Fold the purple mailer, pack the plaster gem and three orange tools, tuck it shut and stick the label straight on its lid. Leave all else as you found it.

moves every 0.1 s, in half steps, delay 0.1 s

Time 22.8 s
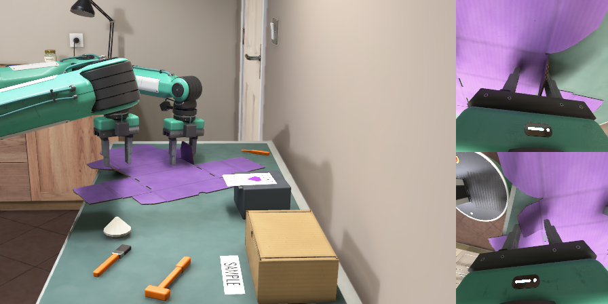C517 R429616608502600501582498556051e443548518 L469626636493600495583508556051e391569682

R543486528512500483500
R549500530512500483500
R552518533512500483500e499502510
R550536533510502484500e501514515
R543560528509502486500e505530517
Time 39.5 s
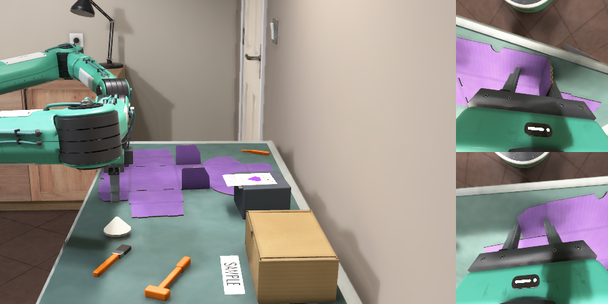C517 R434626568499600501482499598051e444561476 L425626620501600492482508598051e373562700

R498482512486500497500
R495480513
R496476518506498500500
R494470521516498502500
R495466526524500504500 L501506492494502498500
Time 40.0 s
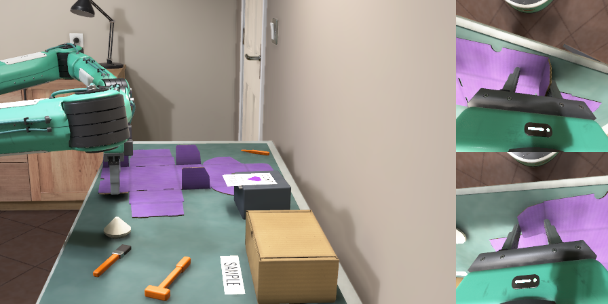C517 R434621569501600494483506598051e444557481 L425626620501600492482508598051e373562700

R492470533524500504500
R492476540522498504500e499502496
R489488549520498505500e503502510
R487500555520500505500e507516517
R487518559520500505500e510528520
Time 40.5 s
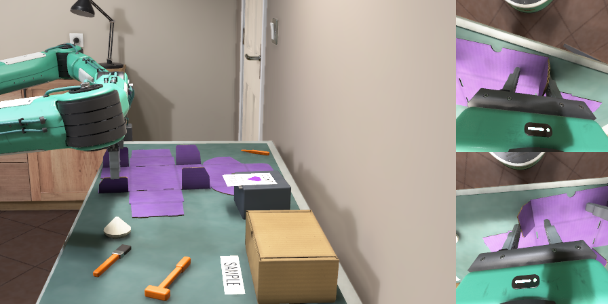C517 R433612577499600509483491598051e444555481 L425626620502600492482508598051e373562700

R486536557520498505500e510534520
R488558547515498505500
R491576531511500504500
R495584509
R498542506
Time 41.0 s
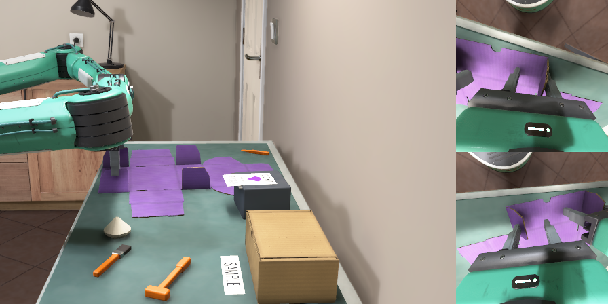C517 R430621589496598518483481597050e446563487 L425626620501600492482509598051e373562700

R495518502
R498502499
R499476491
R503452480497500501500 L502502494496500499500
R517452453496500501500 L515478505498500499500
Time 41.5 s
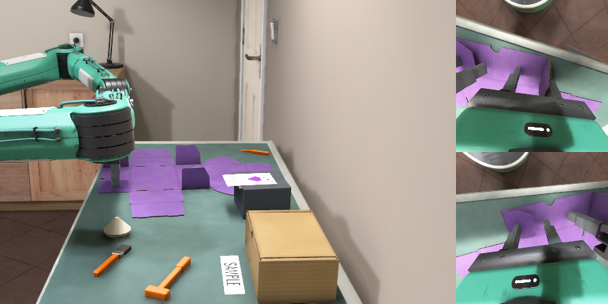C517 R430621588497598520483480596050e446562485 L425626620501600492482508598050e373562700

R535474432492500499512 L533456520503500499500
R568494448488500498500e492490469 L562464522511500500500e526474475
R594506480484500497522e502492513 L584492515516500502500e554482451
R609514505482500496500e509498541 L598510505512500502500e563496442
R614516509482500496503e510500555 L595512496506508500509
